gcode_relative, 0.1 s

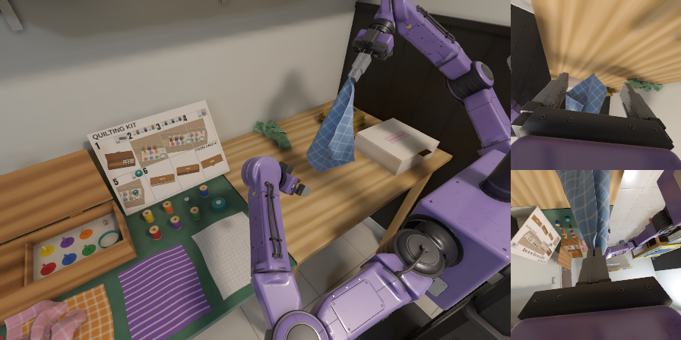R 470 24 426, -14 69 -71, -98 -20 0, 2. L 419 267 166, 21 -68 -71, 96 29 0, 94. Base. Camera 11 646 717, 63 -39 -67, -54 -84 -2

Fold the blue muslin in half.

T1 G91 G1 X0.0 Y0.0 Z0.0 A0.0 B0.0 C0.0 S2.9
